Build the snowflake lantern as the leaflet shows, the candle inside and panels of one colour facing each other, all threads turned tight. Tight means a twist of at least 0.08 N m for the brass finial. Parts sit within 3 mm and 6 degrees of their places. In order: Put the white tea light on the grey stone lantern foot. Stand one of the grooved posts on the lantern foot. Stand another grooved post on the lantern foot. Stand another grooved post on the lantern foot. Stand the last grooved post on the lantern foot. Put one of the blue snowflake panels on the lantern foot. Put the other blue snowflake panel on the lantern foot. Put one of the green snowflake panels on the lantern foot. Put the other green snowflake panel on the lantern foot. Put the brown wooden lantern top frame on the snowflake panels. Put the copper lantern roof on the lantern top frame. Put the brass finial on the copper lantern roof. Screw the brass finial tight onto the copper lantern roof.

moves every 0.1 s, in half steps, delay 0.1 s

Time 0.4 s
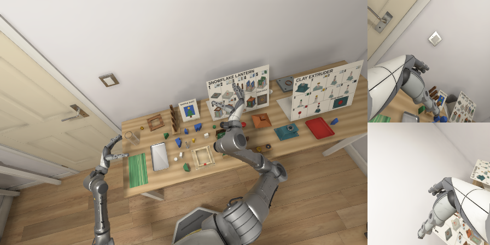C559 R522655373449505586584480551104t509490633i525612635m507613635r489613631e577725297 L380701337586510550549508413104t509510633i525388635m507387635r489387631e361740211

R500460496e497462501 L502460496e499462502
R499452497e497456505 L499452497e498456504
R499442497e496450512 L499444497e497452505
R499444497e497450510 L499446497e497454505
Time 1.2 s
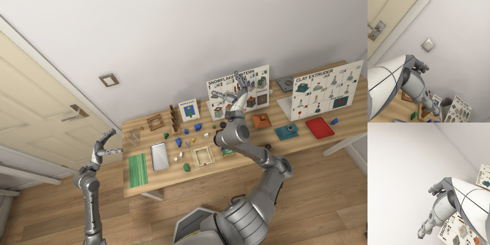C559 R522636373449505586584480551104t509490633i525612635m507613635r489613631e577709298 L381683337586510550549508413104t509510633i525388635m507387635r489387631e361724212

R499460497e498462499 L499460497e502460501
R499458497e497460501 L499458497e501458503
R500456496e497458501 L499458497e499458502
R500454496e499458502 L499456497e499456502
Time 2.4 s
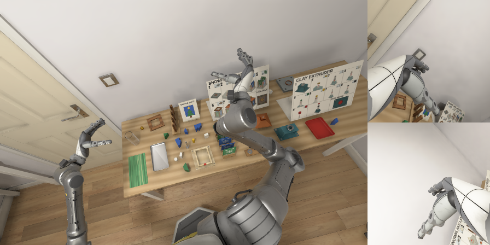C559 R522608373449505586584480551104t509490633i525612635m507613635r489613631e577679298 L380655337586510550549508413104t509510633i525388635m507387635r489387631e361694212

R499454497e498456504 L499454497e499456502
R500456496e499458502 L499456497e498456504
R500462496e499462497 L499462497e500458500
R500470496e498468490 L500470496e504462497
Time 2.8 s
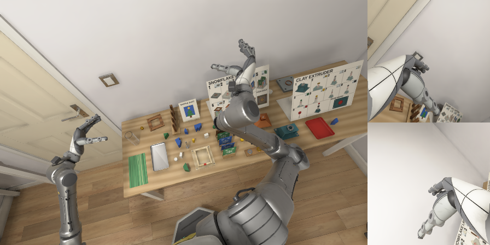C559 R522600373449505586584480551104t509490633i525612635m507613635r489613631e577673298 L380647337586510550549508413104t509510633i525388635m507387635r489387631e361688212

R499480497e498480495 L500480496e503474499
R497490496 Le499490502
hold
R499496497
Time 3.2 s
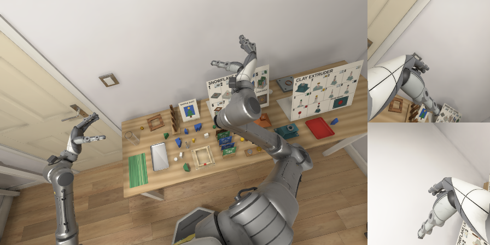C559 R522598373449505586584480551104t509490633i525612635m507613635r489613631e577668296 L380644337586510550549508413104t509510633i525388635m507387635r489387631e361682211

hold
hold
hold
Ri499500500m500493500r500499500
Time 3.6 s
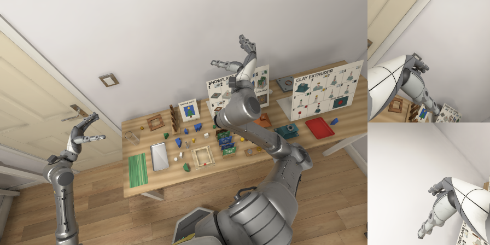C559 R522597373449505586584480551104t509490633i525612635m507613635r489613631e577668297 L380644337586510550549508413104t509510633i525388635m507387635r489387631e361682211

Ri496500500m499472494r499479500
Ri493500500m499446474r499445485
Ri493500499m500445451r500437458
Rr501456444
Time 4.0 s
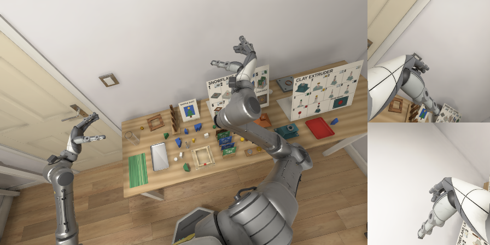C559 R522597374449505586584480551084t509490633i520611635m506568620r487572625e577668297 L380644337586510550549508413104t509510633i525388635m507387635r489387631e361682211

Ri498502499m501489477r502484457
hold
Rm500499494r501500494
Rt501504501i499500500m500500494
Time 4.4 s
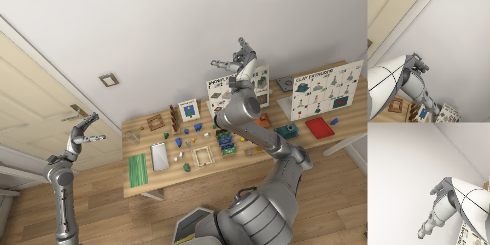C559 R522597373449505586584480551072t509490633i517609635m506547585r489543572e577668297 L380644337586510550549508413104t509510633i525388635m507387635r489387631e361682211

Rt501507501i500496500 L492498485496494504500
Rt502510500i500493500 L484500474491488509500
Rt502510500i500491500 L475500461486482515500
Rt502510500i500490500 L471500452484478519500
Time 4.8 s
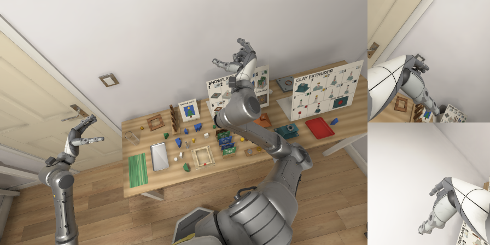C559 R522597374449505586584480551057t510501634i516602635m506547580r490543572e577668297 L377645333581519555556506417104t509510633i525388635m507387635r489387631e361683208

Rt502510500i500490500 L468500448481476520500
Rt502511500i500489500 L468502448481476520500
Rt502510500i500490500 L469502451480474521500
Rt500507500i500493500m500500499r500500499 L471502452480476521500
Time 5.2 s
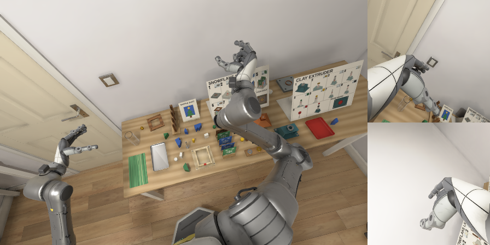C559 R522597373449505586584480551040t512512634i516590636m506547580r490543572e577668297 L370646324568535564568504427104t509510633i525388635m507387635r489387631e360684203

Rt500499500i500500499m501500500r499500500 L471502452480476521500
Rt500501500i500499500 L469504451478476521500
Rt500502500i500494500 L469504451478476521500
Rt500514498i501483498m500500497r500501497 L471502452480476521500
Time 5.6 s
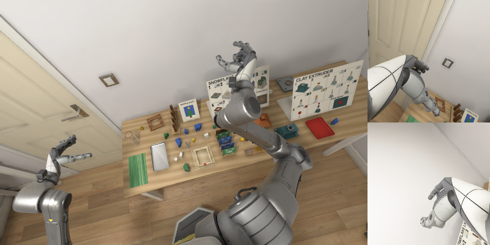C559 R522597373449505586584480551035t513515634i516586635m507547580r489543571e577668297 L363648314548554569580505440104t509510633i525388635m506387635r489387631e358683199

Rt500499500i499500500m499500500r501500500 L471502454480476521500
Rt500498500i500506500 L474504458481478520500
L479502467484482514500
L483502476488488510500
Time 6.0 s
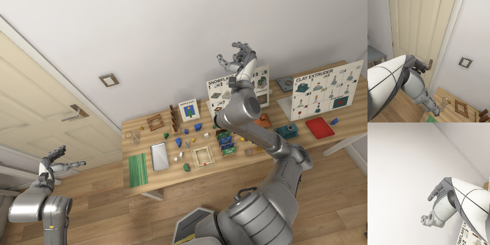C559 R522597373449505586584480551031t513517634i516583635m506547580r490543571e577668297 L356649305527569567588510453104t509510633i525388635m506387635r489387631e354680197

L491500487493494505500
hold
hold
hold
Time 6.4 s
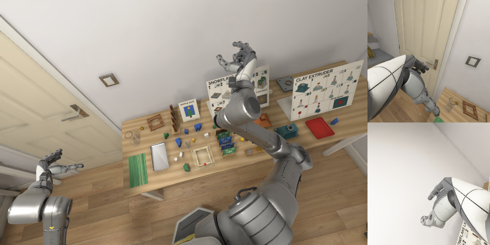C559 R522597373449505586584480551033t513517634i517585635m506547580r490543571e577668297 L354649303522572565589511457104t509510633i525388635m506387635r489387631e353679197

hold
hold
R501496494 L501498494
hold
R499496493
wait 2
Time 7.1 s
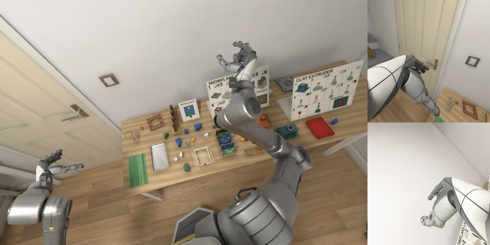C559 R522597373449505586584480551033t513517634i517585635m506547580r490543571e577668297 L354649303523572565589511457104t509510633i525388635m507387635r489387631e353679197

hold
R496498498501498498500
R486502502499496493500
R470508507494490486500e496492512
R451514509491484478500e491490518
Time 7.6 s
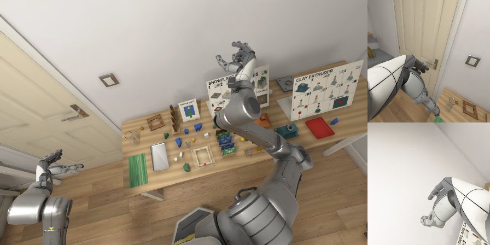C559 R521597373448507585583478552033t513517634i517585635m506547580r490543571e578667297 L354649303523572565589511457104t509510633i525388635m507387635r489387631e353679197

R434522512491478469500e492488521
R418530512490474462500e494482526
R403536510489468454500e491476531
R393546504489460445500e490472533
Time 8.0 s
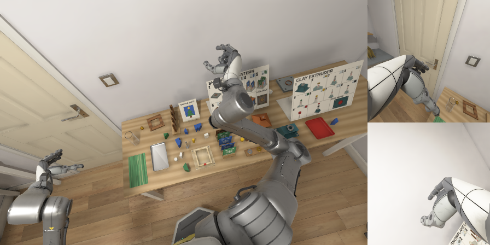C559 R504604376439528574565464567033t513517634i517585635m506547580r490543571e575663303 L354649303523572565589511457104t509510633i525388635m507387635r489387631e353678196

R386556496490454439500e491468536
R381564487495448435500e492464538
R381572478497442429500e490458542
R389582471500438428500e488454541
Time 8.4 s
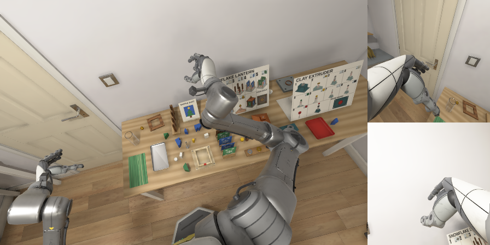C559 R483617376437556554526450582033t513517634i517585635m506547580r490543571e573659309 L354649303523572565589511457104t509510633i525388635m506387635r489387631e353679196

R398588462503432428500e491448540
R412594453505428428500e491444540
R425598449508424430500e494440539
R444598447510422436500e493438537
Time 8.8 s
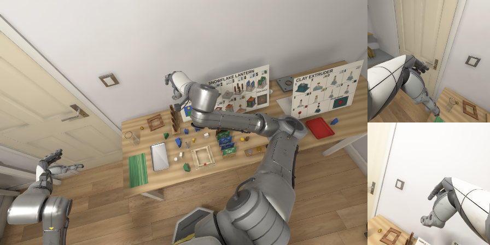C559 R461637368456585529459452578033t513517634i517585635m506547580r490543571e571648318 L354649303522572565589511457104t509510633i525388635m507387635r489387631e353679196

R462598447509420442500
R479594449508420448500
R497590453509422455500e496434525
R510582458507424463500e498432521
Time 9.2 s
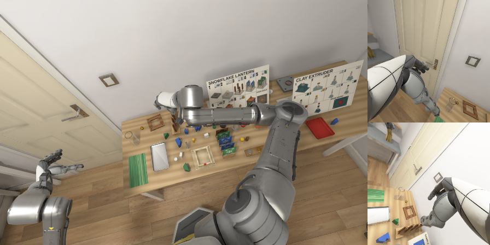C559 R453661356487597520406481529033t513517634i517585635m506547580r490543571e569632326 L354649303523572565589511457104t509510633i525388635m506387635r489387631e353679196

R522574464505428471500e500430518
R531566473504434479500e502432514
R539558479502442487500e502434510
R541548485502448492500e504440506
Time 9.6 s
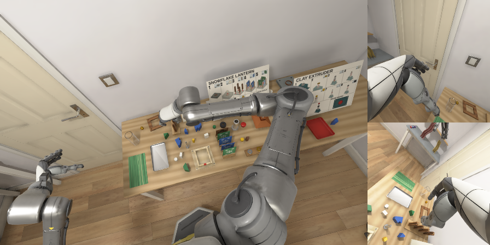C559 R457676350496598521401499484033t513517634i517585635m506547580r490543571e570622328 L354649303523572565589511457104t509510633i525388635m506387635r489387631e353679196

R545538491502454496500e503444504
R545532496502460501500e504446502
R545526500504468506500e504450500
R542520505505476507500e504456496
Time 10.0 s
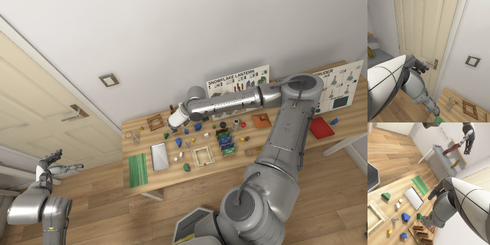C559 R467686349490597521414502449033t513517634i517585635m506547580r490543571e572607328 L354649303523572565589511457104t509510633i525388635m506387635r489387631e353679196

R542514510507480508500e504460496
R539510511508484511500e505462494
R536508513508488511500e505470494
R531504513510492507500e505476494
